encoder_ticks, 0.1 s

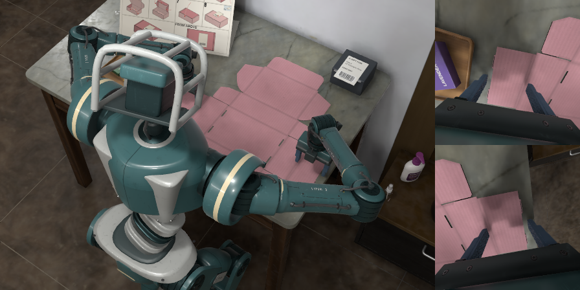R joints 71 57 -90 106 -103 76 -130, 425 -258 25, -1 5 -100, 0 -100 -5, 83. L joints 77 51 -97 105 79 -74 56, 430 220 29, -1 -4 -100, 0 -100 4, 83. Torso joints 350. Base. Camera -570 -594 1569, 48 33 -82, 55 -83 -1
2850,2699,1026,3249,879,2908,563,83,2923,2632,944,3245,2948,1208,2680,83,350,0,0,2048

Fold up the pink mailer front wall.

2834,2688,1020,3235,864,2890,565,83,2906,2622,939,3233,2932,1224,2684,83,350,0,0,2048
